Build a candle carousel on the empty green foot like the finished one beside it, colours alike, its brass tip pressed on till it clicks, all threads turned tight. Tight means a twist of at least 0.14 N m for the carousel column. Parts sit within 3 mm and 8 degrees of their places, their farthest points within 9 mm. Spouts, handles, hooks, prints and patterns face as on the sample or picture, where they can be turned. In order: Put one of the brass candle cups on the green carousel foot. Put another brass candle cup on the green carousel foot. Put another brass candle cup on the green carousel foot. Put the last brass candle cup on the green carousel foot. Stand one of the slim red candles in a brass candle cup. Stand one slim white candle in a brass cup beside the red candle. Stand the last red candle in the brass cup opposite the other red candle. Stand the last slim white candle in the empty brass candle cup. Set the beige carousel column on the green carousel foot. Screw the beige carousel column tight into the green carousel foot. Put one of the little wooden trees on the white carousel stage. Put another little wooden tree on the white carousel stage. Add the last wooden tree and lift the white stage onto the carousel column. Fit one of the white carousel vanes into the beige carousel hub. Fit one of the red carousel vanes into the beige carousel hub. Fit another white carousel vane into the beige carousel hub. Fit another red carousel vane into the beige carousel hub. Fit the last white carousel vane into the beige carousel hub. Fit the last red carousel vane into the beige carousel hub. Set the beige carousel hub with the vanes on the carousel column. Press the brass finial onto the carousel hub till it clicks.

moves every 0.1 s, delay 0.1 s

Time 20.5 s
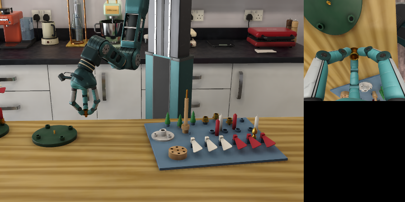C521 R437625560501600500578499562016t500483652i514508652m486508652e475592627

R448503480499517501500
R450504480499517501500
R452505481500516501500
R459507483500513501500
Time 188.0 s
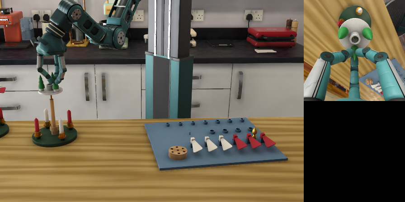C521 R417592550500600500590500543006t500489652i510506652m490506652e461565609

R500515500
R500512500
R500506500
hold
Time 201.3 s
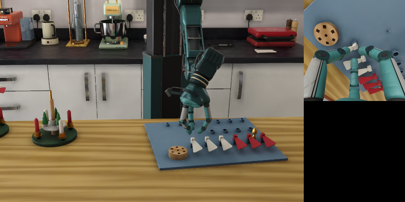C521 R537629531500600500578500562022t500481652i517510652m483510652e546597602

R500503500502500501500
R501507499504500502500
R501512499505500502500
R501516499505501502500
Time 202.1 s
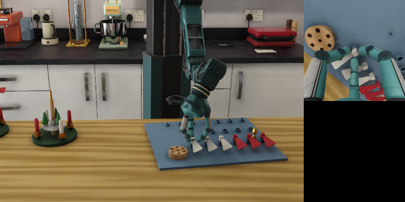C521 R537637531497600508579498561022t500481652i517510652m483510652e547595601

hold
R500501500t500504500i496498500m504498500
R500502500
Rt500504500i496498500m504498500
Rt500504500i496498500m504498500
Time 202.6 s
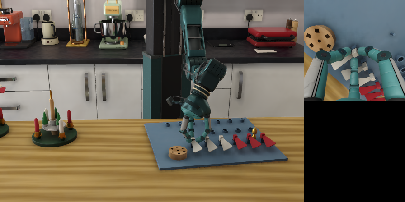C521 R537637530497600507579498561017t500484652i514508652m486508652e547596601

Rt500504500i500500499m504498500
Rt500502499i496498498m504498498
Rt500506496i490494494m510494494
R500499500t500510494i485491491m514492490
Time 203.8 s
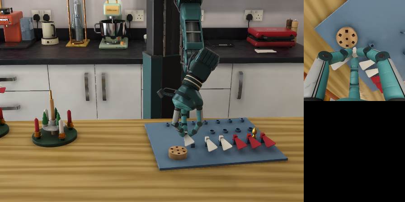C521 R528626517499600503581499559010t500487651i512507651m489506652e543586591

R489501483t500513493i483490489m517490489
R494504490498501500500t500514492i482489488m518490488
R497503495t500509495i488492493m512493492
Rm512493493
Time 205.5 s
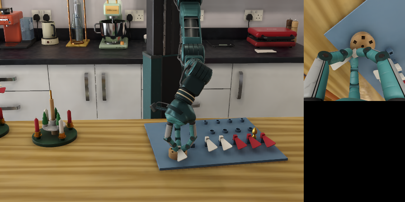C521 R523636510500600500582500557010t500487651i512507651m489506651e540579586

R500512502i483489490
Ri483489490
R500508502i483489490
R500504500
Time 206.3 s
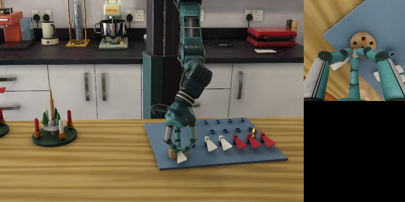C521 R523637510500600501582499557009t500487651i511507651m489506651e540579586

Rt500511495i487491492m514491492
Rt500509495i489492493m512492493
R501498500500499500500i489492493
R501492501500498500500t500510495i489492493
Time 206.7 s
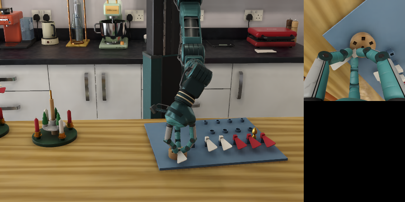C521 R523637510500600501582499557010t500487651i512507651m489507652e540579586

R504485507500495500500i489492493
R510483518500491500500i489492493
R517485530500487500500i488491493m513491492
R522489538500484500500t500512494i486490491m515490490
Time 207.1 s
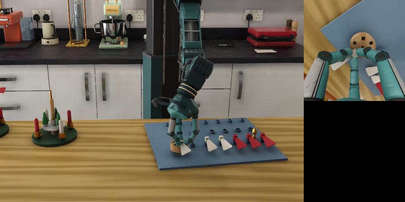C521 R526631515500600501576500565010t500487651i512507652m489507652e540584590

R524494543500483500500t500514493i484489490m517489489
R524498544501483500500i483488489m518489488
R524500544501483500500i483488489m518489488
R524502544501482500500i483488489m518489488
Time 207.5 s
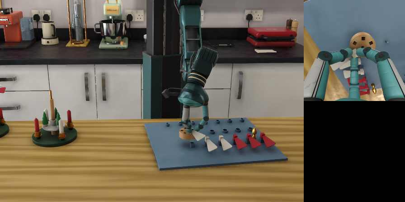C521 R536629533499600501557500582010t500487651i511507651m489506652e544599605

R524505544501482500500t500514492i483489489m518489488
R522508541501484499500i483489489m518489488
R519510535501486499500i484488489m518489488
R515512527501488500500t500513493i485489490m516489489
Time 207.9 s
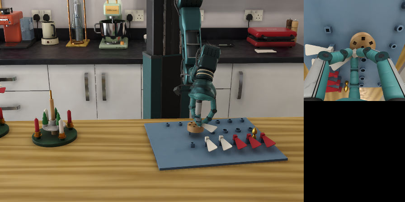C521 R546631552499600500535500594009t500487651i511507651m489506652e546608621

R511513519500491500500t500511494i487490492m514490491
R506512511500494500500t500509496i489492494m512492493
R503509505501496499500i489492494m512492493
R501505501i489491493m512492492
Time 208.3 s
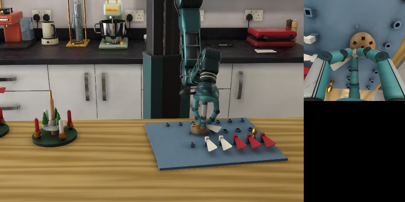C521 R550636559499600500523500597010t500487651i512507652m489506652e546612631

Rt500510495i489491493m512492493
R499500500500500500500i489491493m512492493
Ri489491493m512492493
Rt500506497i493495496m507495496
Rt500501499i499499499m501499499
Rt500499500i501500500m499500500
R500499500t500498500i501501500m499501500
Rt500498500i502501500m499501500
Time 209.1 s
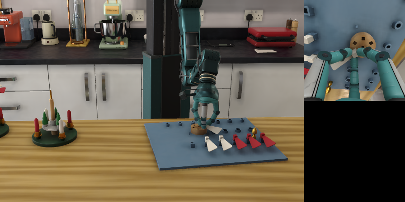C521 R550637559499600501523499597014t500485652i513508652m487508652e545612632

Rt500498500i502501500m498501500
R500499500t500498500
R500498500i502501500m498501500
R501495500t500499500i502501500m498501500
R501491499500501500500t500499500m498501500
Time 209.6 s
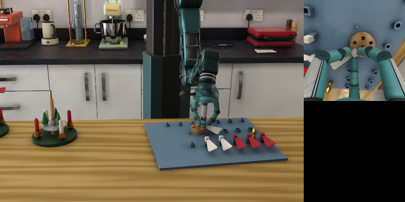C521 R550636559499600501523499597018t500482652i515509652m485508652e546612632

R503488497500504500500
R509487492500508500500
R515488487499511500500t500499500
R518491484499512500500
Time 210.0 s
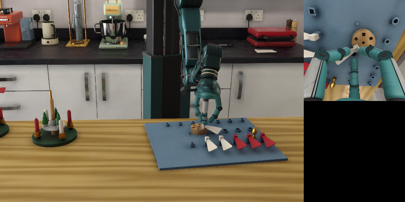C521 R551632558499600501527499596021t500481652i516509652m484509652e547611627

R518495484500512500500
R516498486500511499500
R513500489500509499500
R508502494500506500500
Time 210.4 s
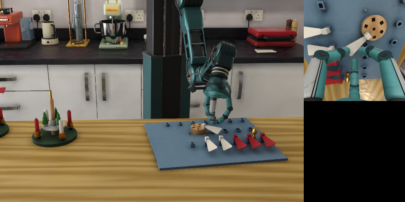C521 R559629551500600500545500589022t500481652i516509652m483510652e552607620

R504503497499503500500
R501502499
hold
R500500500500500500500
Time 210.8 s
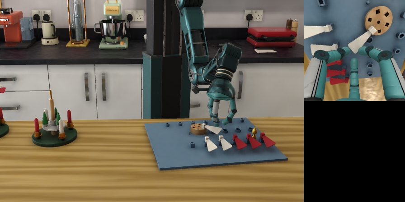C521 R562630549500600500550500587022t500481652i516509652m483510652e553606618

hold
R500499500
R500493500e500492500
R500484500e500483500
R500477500e500478499
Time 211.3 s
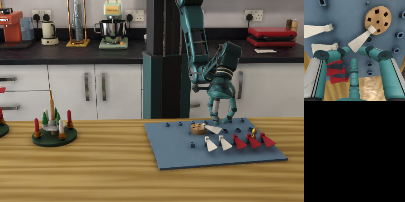C521 R562628549500600500550500587022t500481652i516509652m483510652e553605618

R500474500e501477498
R500474500e501477498
R500477500e500478499
R500481500e500479500
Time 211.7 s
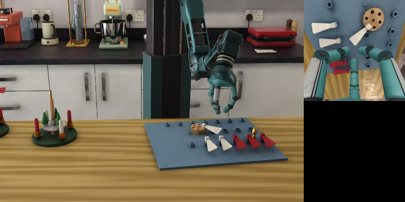C521 R562617549500600500550500587022t500481652i516509652m483510652e554595618

R500487500e499482503
hold
hold
hold
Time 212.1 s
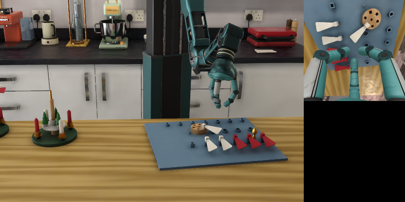C521 R562612549500600500550500587022t500481652i516509652m483510652e553588618

hold
hold
R504500497500503500500
R508501493500506500500
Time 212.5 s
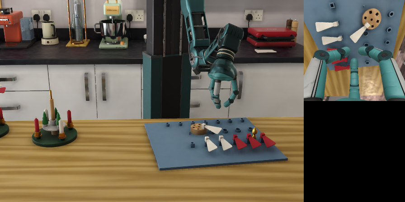C521 R562612549500600500550500586022t500481652i516509652m483510652e553589618

R513509487500509500500
R517518483500512500500
R519523482500515500500
R519524482500515500500
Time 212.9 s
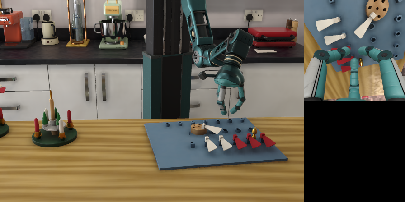C521 R568618543500600500563500578022t500481652i516509652m483510652e557586614

R516522485500513500500
R512519489500510500500
R507514493499507500500
R504510496500505500500
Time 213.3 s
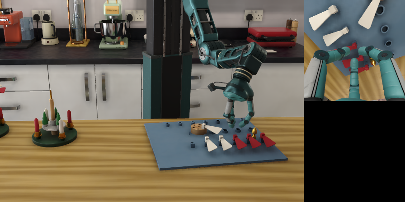C521 R574627537500600501576500565022t500481652i516509652m483510652e562581608

hold
hold
hold
R500504500502500501500
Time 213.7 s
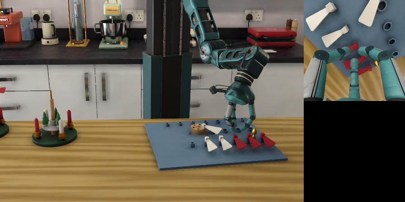C521 R575629536500600501578500563022t500481652i516509652m483510652e563580607

R500508500504501501500
R501512499504501501500
R500516499504500501500
R500516500
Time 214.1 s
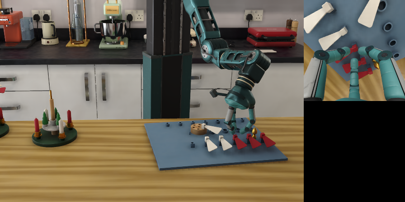C521 R575633536498600506578498562022t500481652i516509652m483510652e563578605

R500512500
R500506501
R500502501
hold
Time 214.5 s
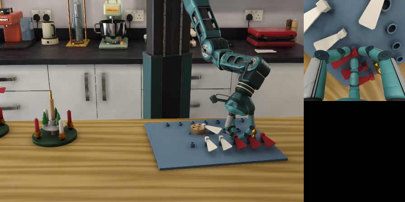C521 R575637536498600507578497562022t500481652i516509652m483510652e564577604

hold
Rt500501500i498499500m502499500
R500501500t500507500i496498500m504498500
Rt500503500
Rt500504500i496498500m504498500
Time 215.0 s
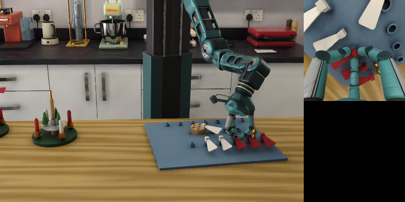C521 R575637536498600507578497562016t500484652i514508652m485508652e564577604

Rt500504500i496498500m504498500
Ri501500500m504498500
Rt500502499i496498498m504498498
R500499500t500507496i488493493m512493493
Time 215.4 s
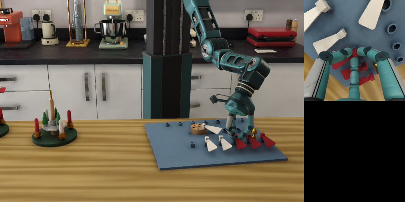C521 R575637536498600507578497562013t500486653i514508653m488507653e564577604

R500492500t500510494i484491490m515492490
R498484501500501500500i485492491m514492491
R490477507499505500500i486492492
R480474516498509500500m513493492
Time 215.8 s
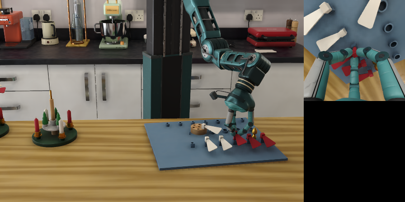C521 R574633537498600507579497561010t500487652i512507652m489506652e564577604

R469479524498513500500m514492492
R460485529498514500500t500512494i484491491m516491490
R458492530498514499500t500513493i482490489m518490489
R459496527498513500500t500514492i481489488m519490488
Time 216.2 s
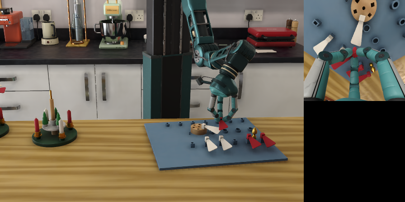C521 R560624547500600503589499545010t500487652i512507652m489506652e557584612

R465501522499511501500
R473504517499509501500
R482506511499507500500t500511494i484491491m516491490
R490507506500504500500t500509495i487492493m513493492
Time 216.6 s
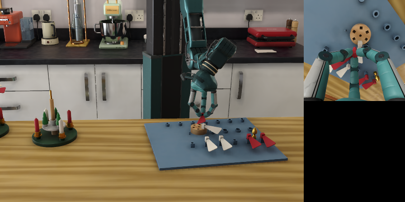C521 R547625556500600500595500531009t500487651i512507652m489506652e550590621

R496505503
R499503501
R500501500500500501500
R500500500
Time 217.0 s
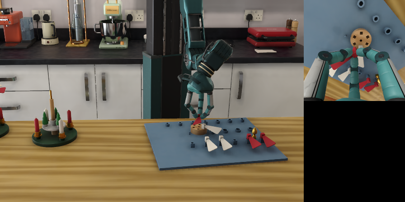C521 R545627557500600500596500529010t500486651i512507652m489506652e549591623

hold
R500501500
R499507500500500498500
R499513500501500497500
R499513500
